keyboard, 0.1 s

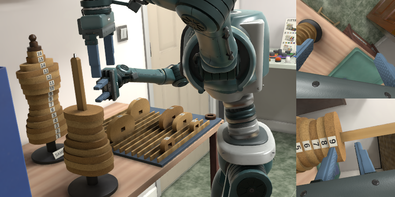R -193 352 1181, -31 6 -95, 0 -100 -6, 33. L -118 185 847, 0 100 0, -16 0 -99, 110. Base. Camera 654, -2 31 95, 100 8 0

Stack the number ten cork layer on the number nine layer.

R> d3 f4 w14 i3 q2 j1
